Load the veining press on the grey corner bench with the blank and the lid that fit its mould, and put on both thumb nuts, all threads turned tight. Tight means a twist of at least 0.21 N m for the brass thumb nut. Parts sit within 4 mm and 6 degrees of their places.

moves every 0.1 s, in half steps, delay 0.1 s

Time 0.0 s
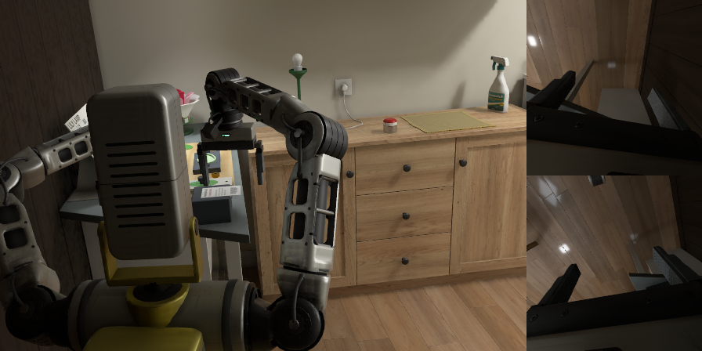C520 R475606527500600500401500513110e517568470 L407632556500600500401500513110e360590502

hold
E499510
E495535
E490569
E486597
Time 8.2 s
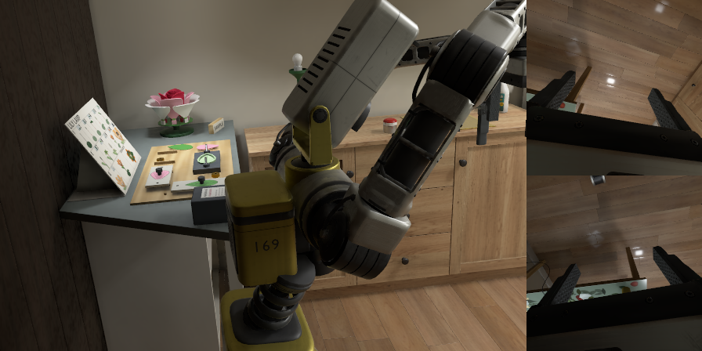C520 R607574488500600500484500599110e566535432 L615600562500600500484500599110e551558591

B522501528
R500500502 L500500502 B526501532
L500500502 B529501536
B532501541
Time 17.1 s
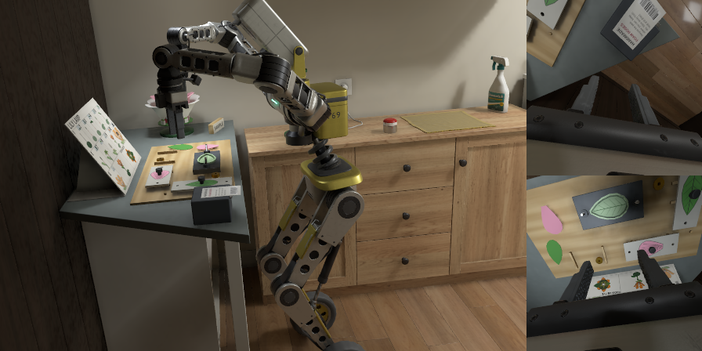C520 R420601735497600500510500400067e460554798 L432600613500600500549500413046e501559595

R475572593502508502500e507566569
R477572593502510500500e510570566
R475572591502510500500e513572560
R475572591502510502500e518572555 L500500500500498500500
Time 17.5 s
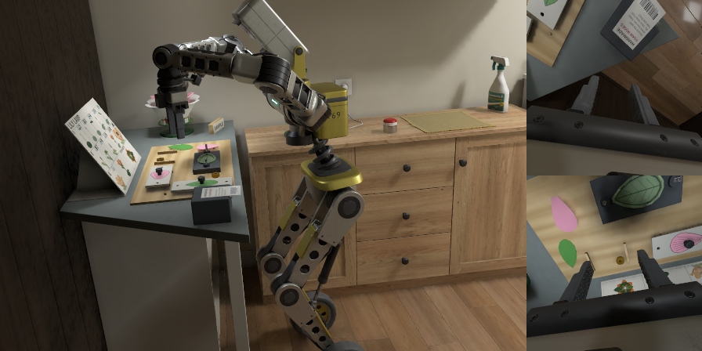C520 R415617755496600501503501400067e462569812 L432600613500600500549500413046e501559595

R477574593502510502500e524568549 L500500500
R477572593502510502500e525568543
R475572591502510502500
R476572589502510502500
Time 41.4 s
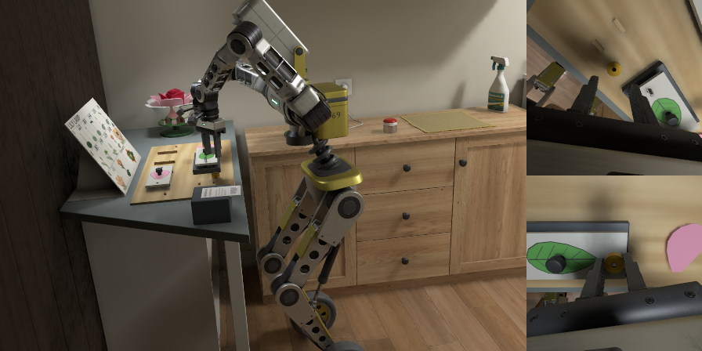C520 R434650752500600500492500600028e462587819 L446642694500600500434500575047e483542652

R500504502500622500500
R500504502500624500500e500496500
R500504502500624500500
R500504502500622498500
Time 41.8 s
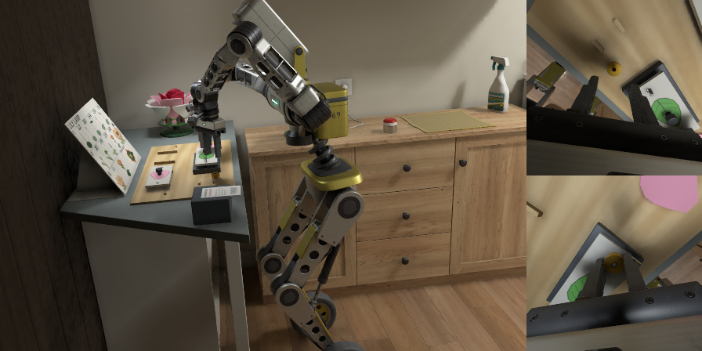C520 R434650752499600500573500568028e462587819 L446641695500600500434500575047e483542652

R500504500500622498500e498494498
R500504500500614500510
R500504500500572500509
R500502500500528500500
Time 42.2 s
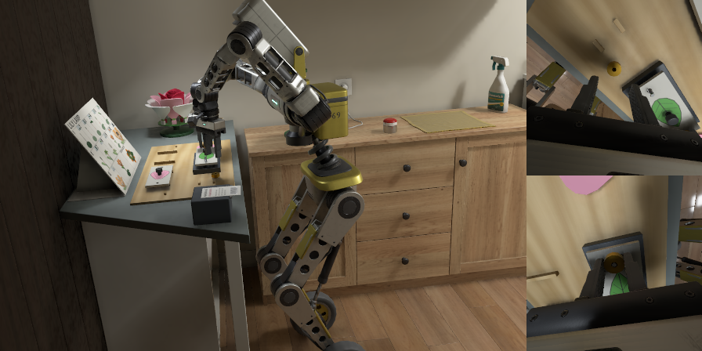C520 R434651752500600500600500492038e462587818 L446642695500600500434500575047e483542652

hold
hold
hold
R500500500500450500500
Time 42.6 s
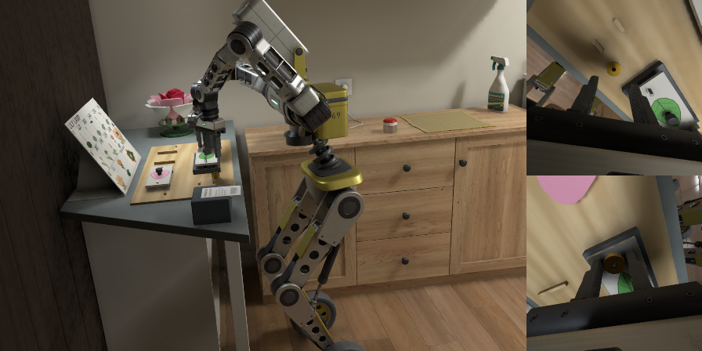C520 R434651752500600500599500487037e462586818 L446642695500600500434500575047e483542651

R500500500500400500500
R500500500500380500500e502498502
R500500500500378500500
R500500500500378500500
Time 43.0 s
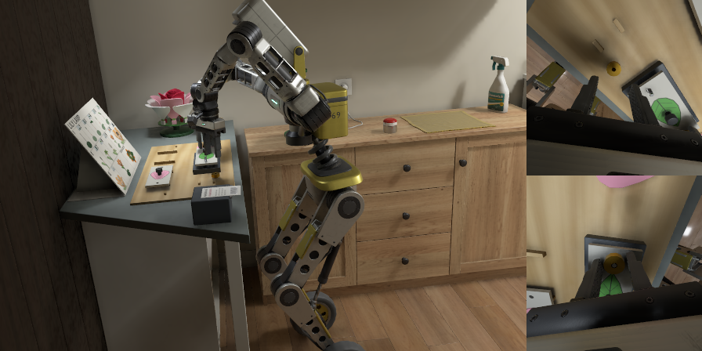C520 R434650752500600500578500562037e462587818 L446642695500600500434500575047e483542652

R500500502500378500500
R500500500500378500500e500500500
R500500500500378500500
R500498500500380500500
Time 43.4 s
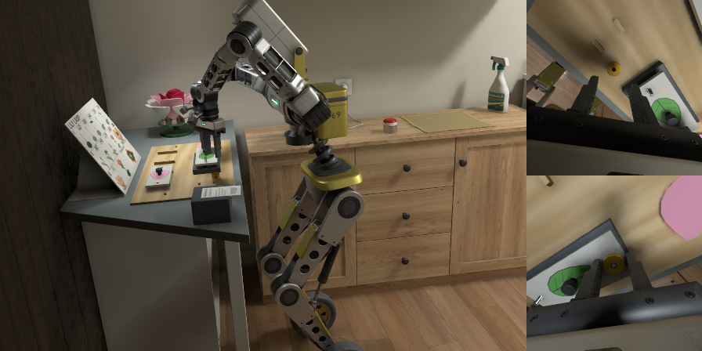C520 R434650752500600500500500600037e462587819 L446642695500600500434500575047e483542652

R500500500500380500500e500500500
R500500500500378500500
R498500498500378500500
R500500500500378500500
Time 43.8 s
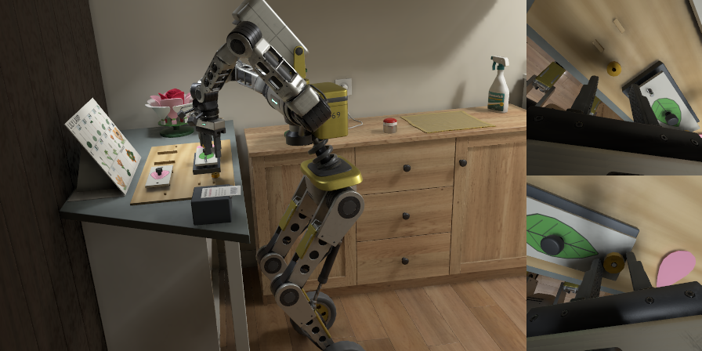C520 R434650752500600500422500562037e462588818 L446642695500600500434500575047e483542652

R500500500500378500500e502498502
R500500500500378500500
R500500500500380500500
R500500500500380500500
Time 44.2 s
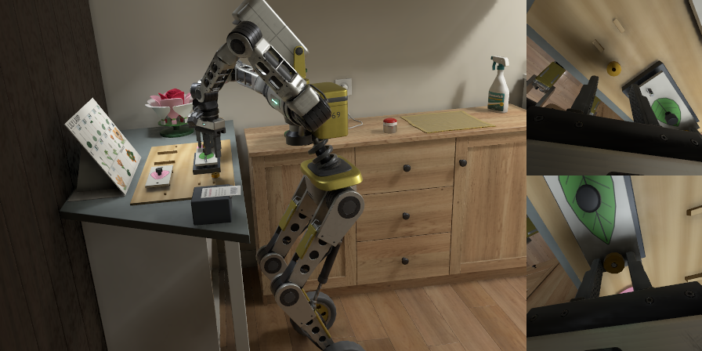C520 R434650752500600500401500489037e462588818 L446642695500600500434500575047e483542652

R500500500500378500500e500500500
R500500500500378500500
R500500500500378500500
R500500500500378500500e500500500
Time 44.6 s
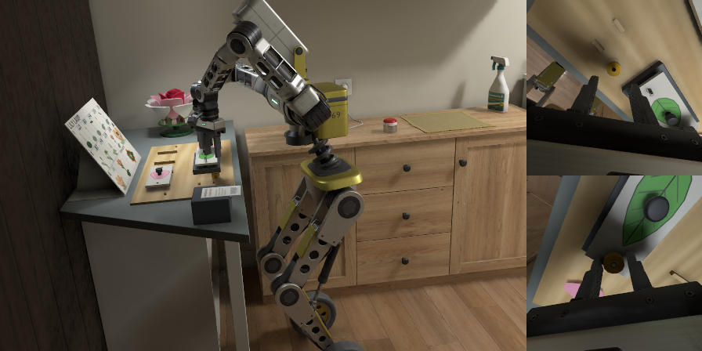C520 R434650752500600500457500410037e462589819 L446642695500600500434500575047e483542652

R500500500500380500500
R500498500500380500500
R500500500500378500500e500502500
R500500500500378500500
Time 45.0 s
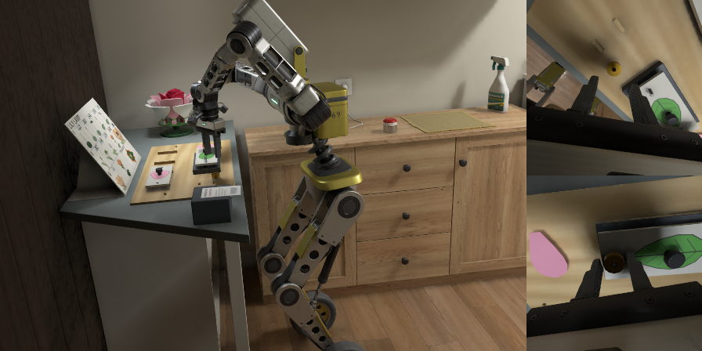C520 R434650752500600500543500410037e462589819 L446642695500600500434500575047e483542652

R500500500500386500484
R500500500500428500500
hold
R500500500500496500500
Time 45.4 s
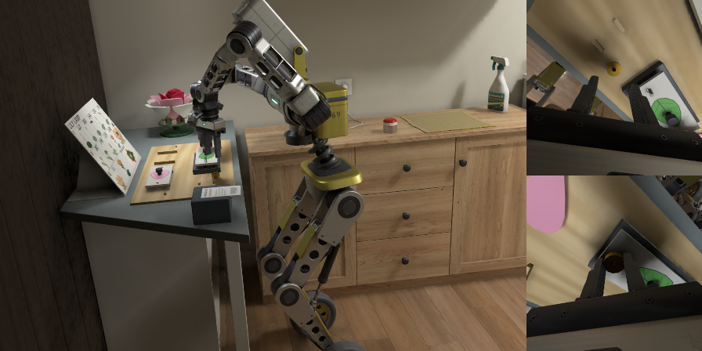C520 R434650752500600500584500445027e462590819 L446642695500600500434500575047e483542652

hold
R500500500500500500490
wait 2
R500500500500550500500e499492496
R500500500500600500500
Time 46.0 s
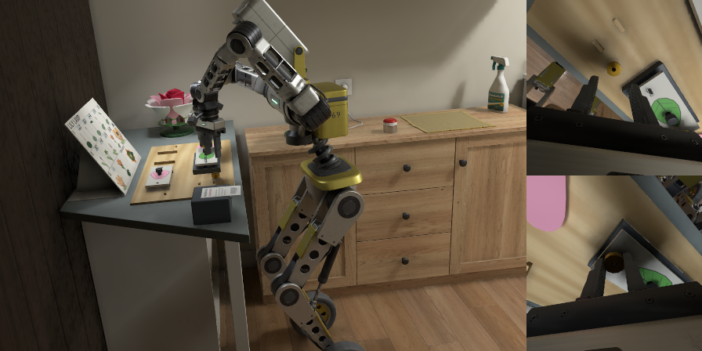C520 R434650752500600500576500435027e462590819 L446642695500600500434500575047e483542652

R500500500500620500500
R500500500500622500500
R500500500500622500500e498496498
R500500498500622500500
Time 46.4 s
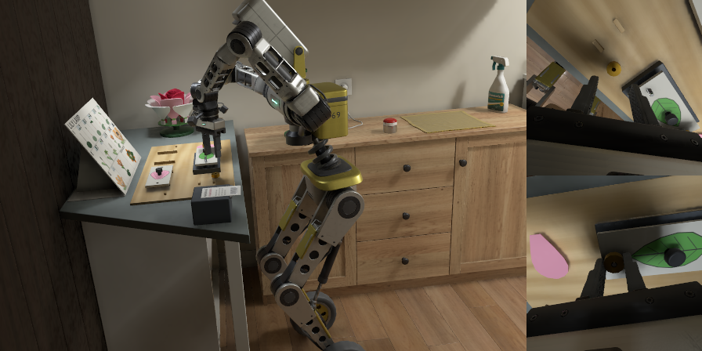C520 R434650752500600500496500400027e462589819 L446642695500600500434500575047e483542652

R500500498500622500500
R500500498500620500500e500496500
R500500498500620500500
R500500498500622500500
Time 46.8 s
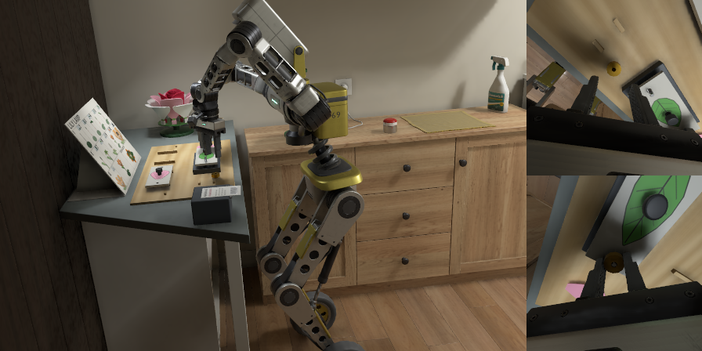C520 R434650752500600500420500440027e462589819 L446642695500600500434500575047e483542652

R500500498500622500500e500494500
R500500498498622500500
R500500498498622500500
R498500498500622500500e498496500
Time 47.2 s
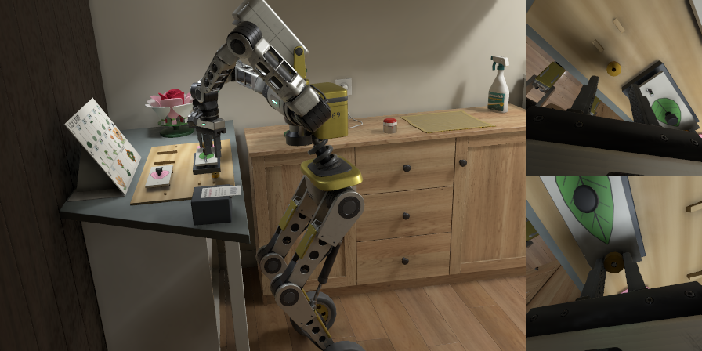C520 R434650752500600500403500526027e462588819 L446642695500600500434500575047e483542652

R498500498500622500500
R498500498500622500500
R498500498500620500500e500496500
R498500498500620502500
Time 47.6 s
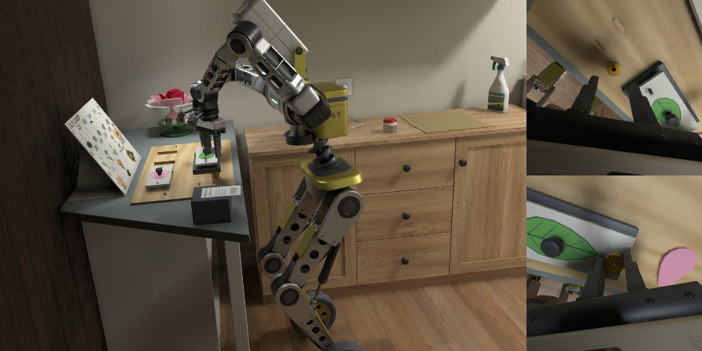C520 R434650752500600500459500591027e461588818 L446642695500600500434500575047e483542652

R498500498500622502500
R498500498500622500500e500494500
R498500500500622500500
R498500500500622502500
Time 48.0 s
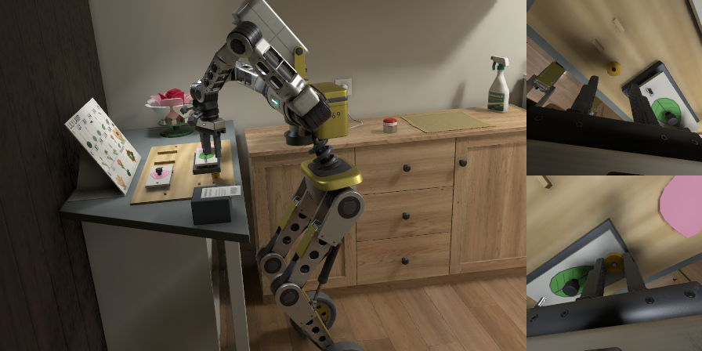C520 R434650752500600500546500589027e462587818 L446642695500600500434500575047e483542652

R498500500500622502500e500494498
R498500500500622500500
R498500500500622500500
R498500500500614500510
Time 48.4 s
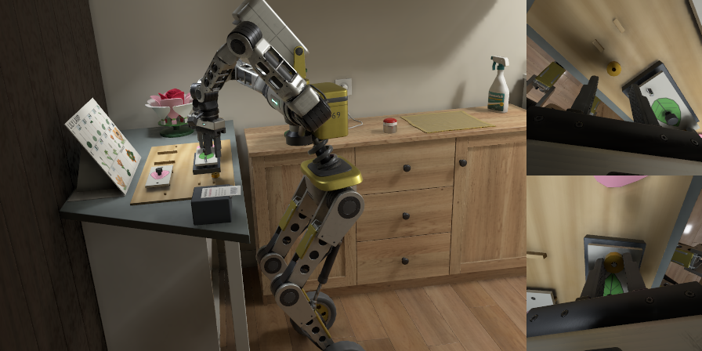C520 R434650752500600500595500530027e462586818 L446642695500600500434500575047e483542652

R500500500500572500500
R500502500500526500500
hold
R500500500
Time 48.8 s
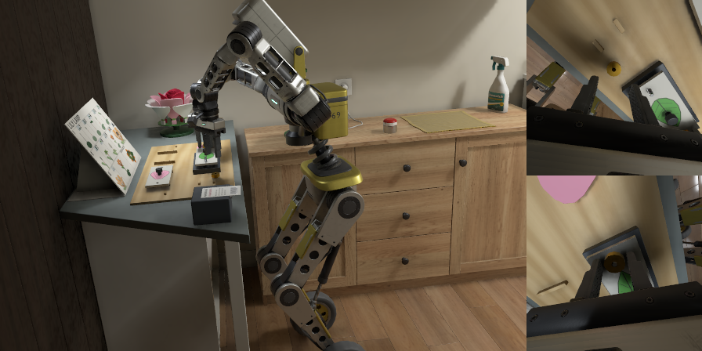C520 R434651752500600500599500487037e462587818 L446642695500600500434500575047e483542652

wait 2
R502500500500450500500e500492498
R500500500500400500500
R500500500500380500500
R500500500500380500500
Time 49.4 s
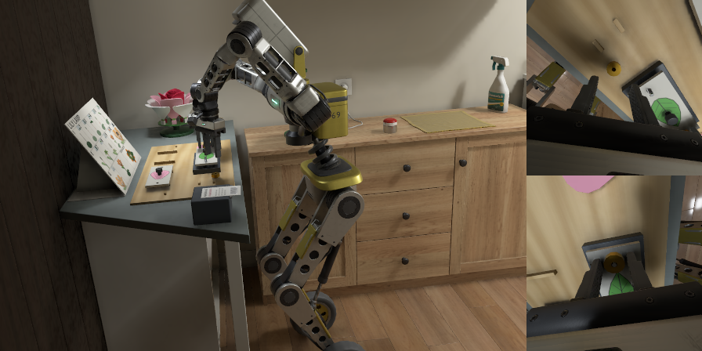C520 R434650752500600500594500533037e462587818 L446642695500600500434500575047e483542652

R500500500500380502500
R500500500500378500500e500498500
R500500500500378500500
R500500500500378500500
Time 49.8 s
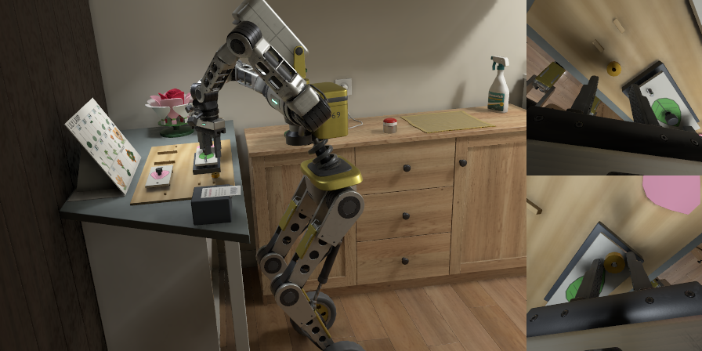C520 R434650752500600500533500594037e462587818 L446642695500600500434500575047e483542652

R502500500500378500500
R500500500500378500500e500498500
R500500500500380500500
R500500500500380502500
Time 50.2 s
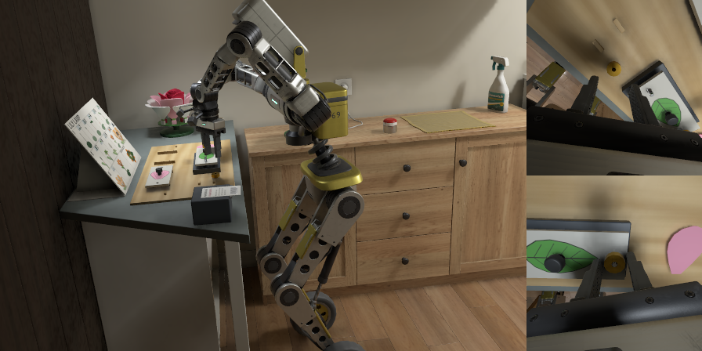C520 R434651752500600500447500585037e461588818 L446642695500600500434500575047e483542652

R500500500500378500500
R500500500500378500500e500500500
R500500500500378500500
R500500500500378500500
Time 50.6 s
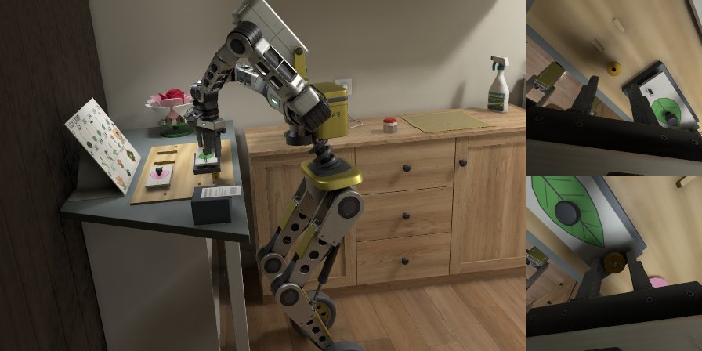C520 R434651752500600500403500522037e461588819 L446642695500600500434500575047e483542652

R500500500500380500500e500502500
R500500500500380500500
R500500500500378500500
R500500500500378500500e500500500
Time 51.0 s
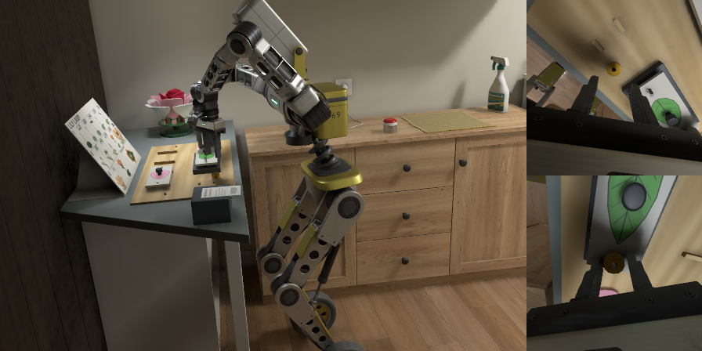C520 R434650752500600500429500430037e462589819 L446642695500600500434500575047e483542652

R500500502500378500500
R500500500500378500500
R502500500500380500500e500496498
R500500500500388500484
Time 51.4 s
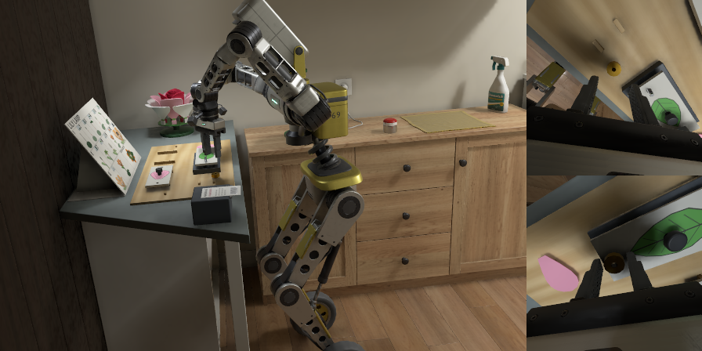C520 R434651752500600500511500401037e462589819 L446642695500600500434500575047e483542652

R500500500502428500500
R500500500500472500500
hold
hold
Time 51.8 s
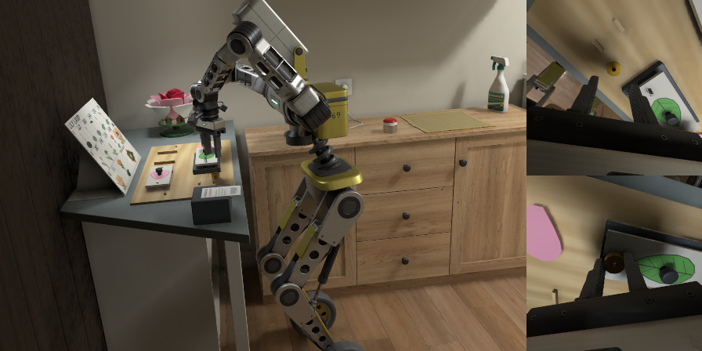C520 R434650752500600500552500415029e462589819 L446642695500600500434500575047e483542652

R500500498500500500490
hold
hold
R500500500500550500500
R500500500500600500500
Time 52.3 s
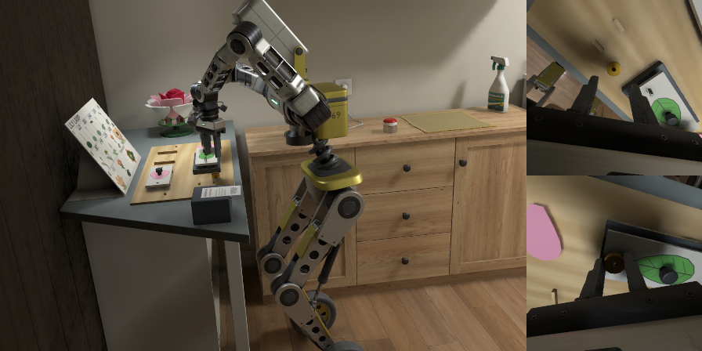C520 R434650752500600500540500408029e462589819 L446642695500600500434500575047e483542652

R500500500500622500500
R500500500500622500500e500496500
R500500500500622500500
R500500500500622500500
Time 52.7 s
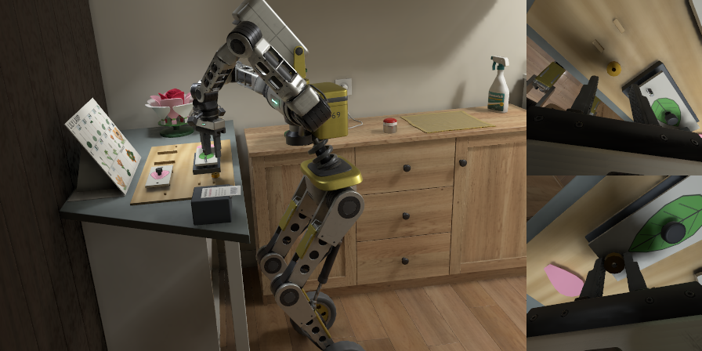C520 R434651752500600500453500412029e462589819 L446642695500600500434500575047e483542652

R500500500500622500500e500496500
R500500500500620500500
R500500500500620500500
R502500500500622500500e502496500
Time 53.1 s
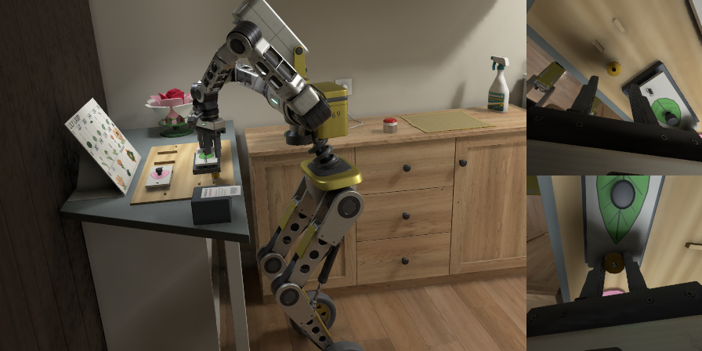C520 R434651752500600500402500481029e461589819 L446642695500600500434500575047e483541652

R502500500500622500500
R502500500500622500500
R502500500500622500500e500498500
R502500500500622500500
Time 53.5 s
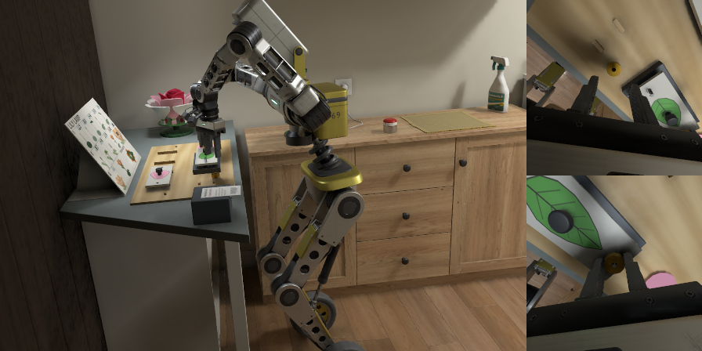C520 R434651752500600500424500565029e462588819 L446642695500600500434500575047e483542652

R502500500500622500500e502492500
R502500500500622500500
R502500500500620500500
R502500500500620500500
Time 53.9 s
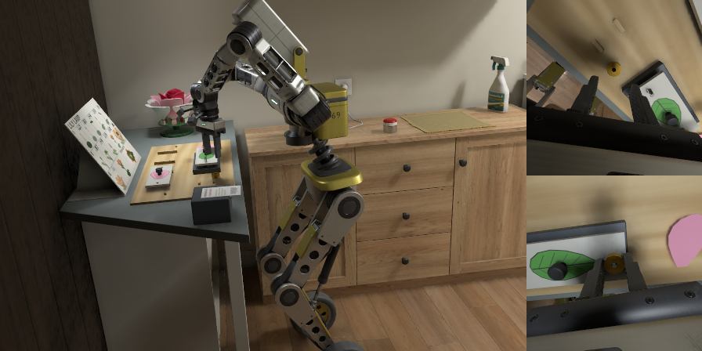C520 R434651752500600500492500600029e462587818 L446642695500600500434500575047e483542652

R502500500500622500500e500496500
R502500498500622500500
R502500498500622500500
R502500498498622500500e502496500
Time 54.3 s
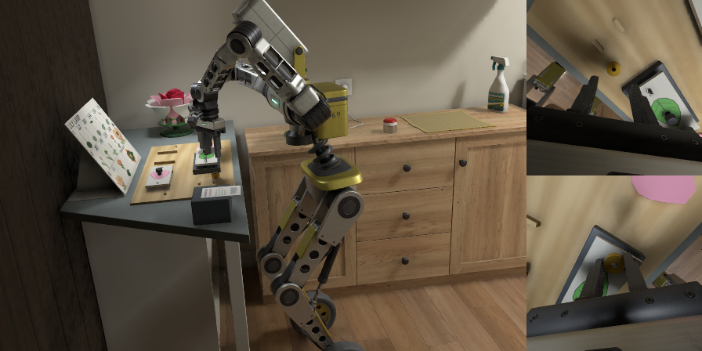C520 R434651753500600501580500560029e462587818 L446642695500600500434500575047e483542652

R502500498498620500500
R502500498500612500510
R502500498500572500508
hold
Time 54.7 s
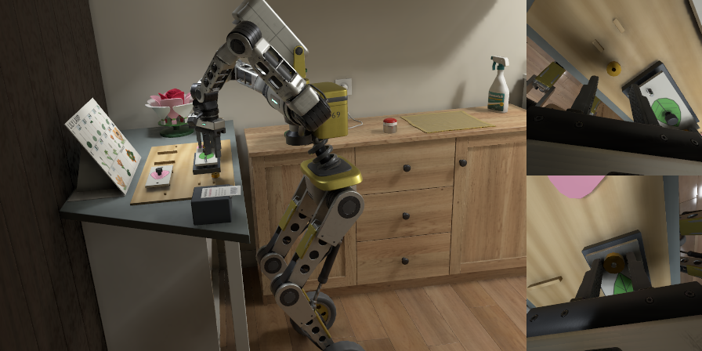C520 R434651752500600500599500489038e462587818 L446642695500600500434500575047e483542652

R500500500498504500500
hold
R500500500500500500500
hold
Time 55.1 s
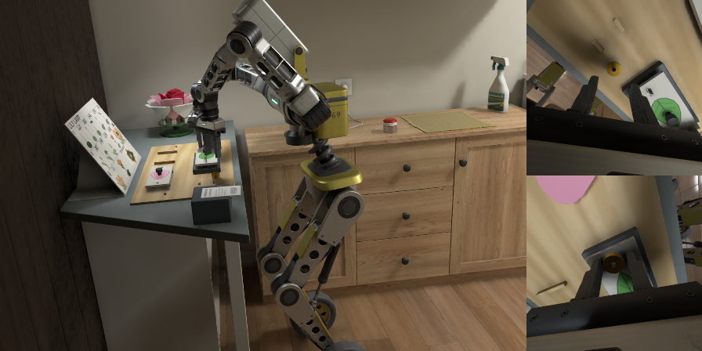C520 R434651752500600500599500487037e462587819 L446642695500600500434500575047e483542652

hold
R500502500500450500500e500494498
R500500500500400500500
R498498500500380500500
R500500500500380500500
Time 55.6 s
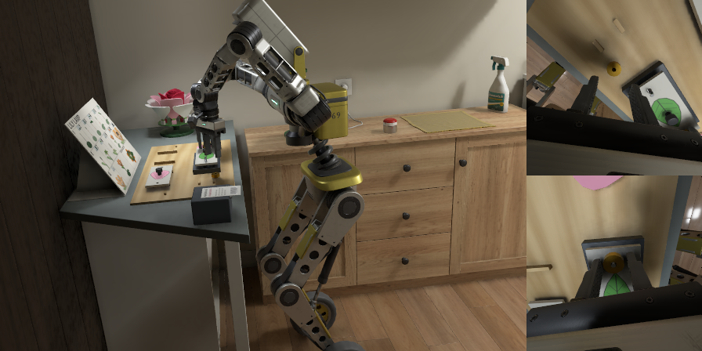C520 R434651752500600500590500543037e462587818 L446642695500600500434500575047e483542652

R500500500500378500500e500498500
R500500500500378500500
R498500500500378500500
R500500502500380500500
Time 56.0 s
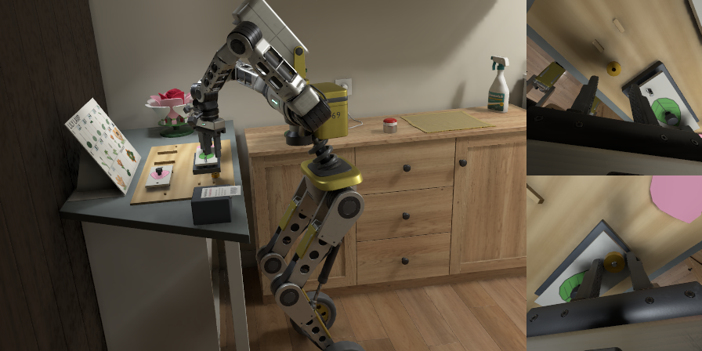C520 R434651752500600500522500598037e462587818 L446642695500600500434500575047e483542652

R500500500500380500500e500498500
R500500500500378500500
R498500500500378500500
R500500500500378500500
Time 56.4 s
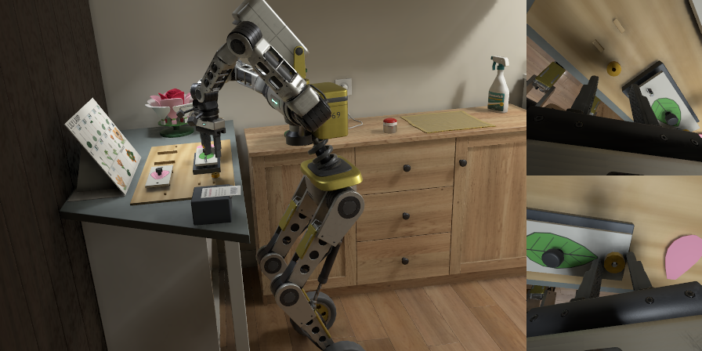C520 R434651752500600500438500578037e461588818 L446642695500600500434500575047e483542652

R500500500500378500500e500500500
R500500500500378500500
R498500500500380500500
R500500500500380500500
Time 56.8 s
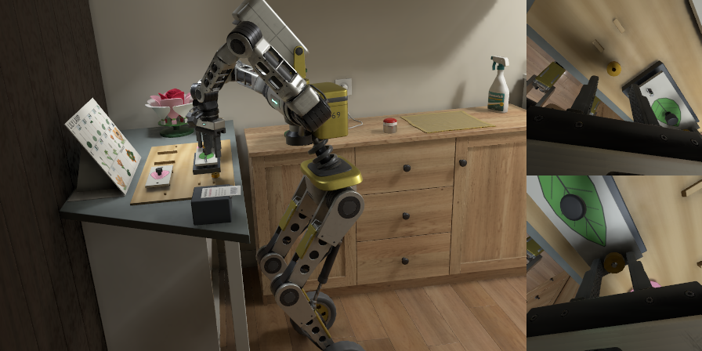C520 R434651752500600500400500500037e461589818 L446642695500600500434500575047e483542652

R500500500500378500500e502500502
R500500500500378500500
R500500500500378500500
R500502500500378498500e500498500
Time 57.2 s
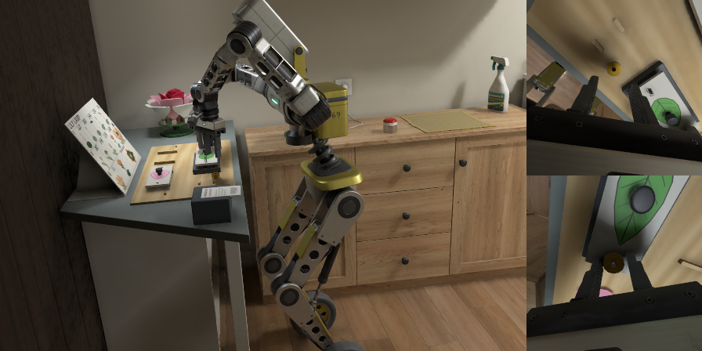C520 R434651752500600500438500422037e461589819 L446642695500600500434500575047e483542652

R500500500500378500500
R500498500500380500500
R500500500500380500500
R500502500500386500484e498498498
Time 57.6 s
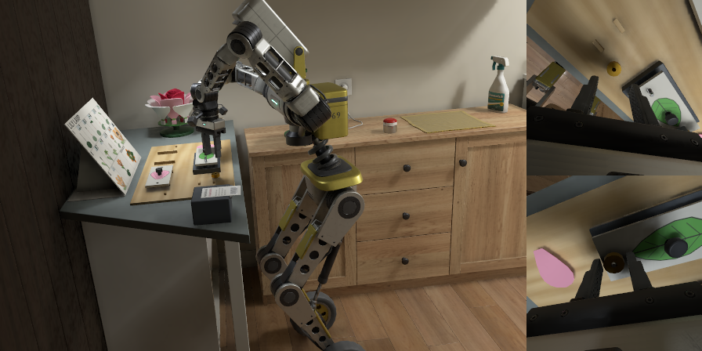C520 R434651752500600500522500402037e462590819 L446642695500600500434500575047e483542651

R500500500500428500500
R500498500500474500500
R500500500500496500500
hold
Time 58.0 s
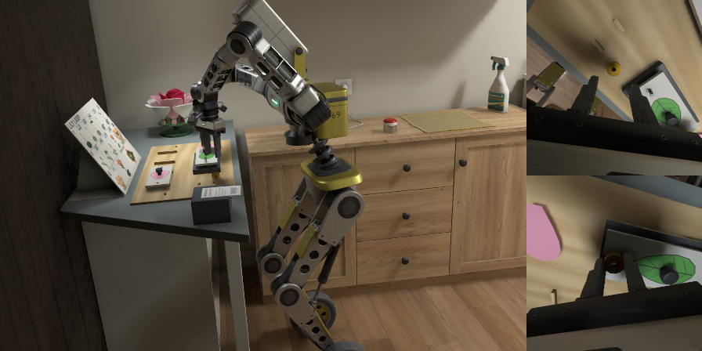C520 R434651752500600500552500414027e462589819 L446642695500600500434500575047e483542652

R500500500500500500490
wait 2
R500500500500550500500
R500500500500600500500
R500500500500620500500
R500500500500622500500e500492498
